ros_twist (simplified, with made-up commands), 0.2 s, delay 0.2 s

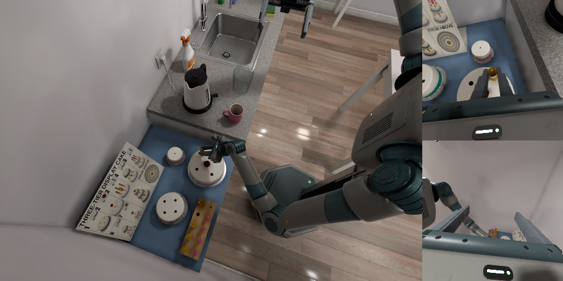R 549 -44 755, -25 96 -11, 97 25 0, 128. L 680 244 153, 63 9 -77, 14 -99 0, 23. Base. Camera 442 592 1196, 20 -37 -91, -86 -51 2

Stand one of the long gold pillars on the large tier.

right_twist: {linear: {x: 0.000, y: 0.000, z: 0.000}, angular: {x: 0.00, y: 0.00, z: 0.00}}
right_gripper: {position: 0.128}
left_twist: {linear: {x: -0.001, y: -0.001, z: -0.006}, angular: {x: 0.00, y: 0.00, z: 0.00}}
left_gripper: {position: 0.015}
cmd_vel: {linear: {x: 0.000, y: 0.000}, angular: {z: 0.00}}
